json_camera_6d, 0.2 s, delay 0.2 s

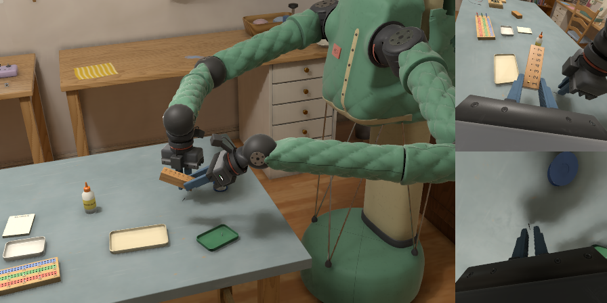R -124 98 1575, 4 89 46, 94 13 -33, 12. L -96 79 1422, -85 38 37, 18 -46 87, 30. Camera 856, -4 -89 -46
{"right": {"position": [-0.124, 0.098, 1.575], "rotation": [0.349, -0.443, 0.825, 0.936, 0.129, -0.327], "gripper": 0.012}, "left": {"position": [-0.096, 0.079, 1.422], "rotation": [-0.501, -0.802, -0.324, 0.175, -0.461, 0.870], "gripper": 0.030}}

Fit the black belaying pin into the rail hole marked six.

{"right": {"position": [-0.124, 0.104, 1.580], "rotation": [0.354, -0.443, 0.823, 0.934, 0.131, -0.332], "gripper": 0.012}, "left": {"position": [-0.096, 0.079, 1.422], "rotation": [-0.502, -0.802, -0.324, 0.174, -0.460, 0.870], "gripper": 0.019}}
